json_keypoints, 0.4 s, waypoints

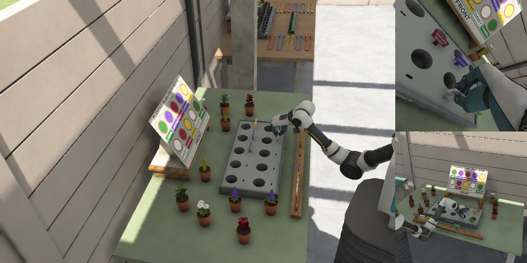R 597 -300 54, 15 -24 -96, 96 26 8, 0, tips 16 39 124, 24 52 125, 7 53 125, -10 43 56, -22 42 51. Base. Camera 49 994 1161, 50 -61 -61, -81 -57 -9
{"arm": {"points": [579.4, -270.7, 169.0, 587.4, -302.2, 53.0, 606.6, -297.1, 54.7], "thumb": [15.6, 38.9, 124.0], "index": [24.4, 51.7, 125.3], "middle": [6.6, 53.3, 124.9], "ring": [-10.3, 43.1, 55.7], "little": [-21.8, 41.7, 51.2]}, "base": [0.0, 0.0, 0.000]}

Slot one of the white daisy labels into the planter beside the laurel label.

{"arm": {"points": [579.5, -270.3, 158.1, 587.5, -301.9, 42.2, 606.7, -296.7, 43.9], "thumb": [18.5, 59.0, 115.9], "index": [20.9, 40.4, 120.4], "middle": [5.3, 43.7, 119.6], "ring": [-10.6, 42.6, 55.9], "little": [-21.2, 40.8, 52.0]}, "base": [0.0, 0.1, 0.000]}
